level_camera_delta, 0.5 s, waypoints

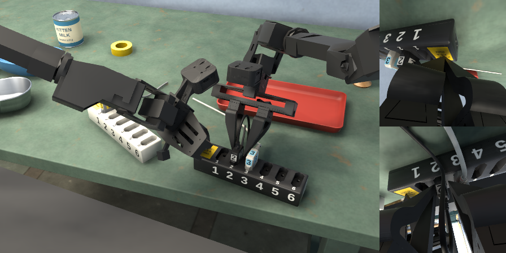R 81 468 523, -28 77 -58, 88 -4 -48, 19. L 22 472 540, 56 75 35, -53 0 85, 0. Camera 1322, -1 62 78, 100 2 0

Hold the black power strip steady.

R496460506501500500500 L489483499501499500500
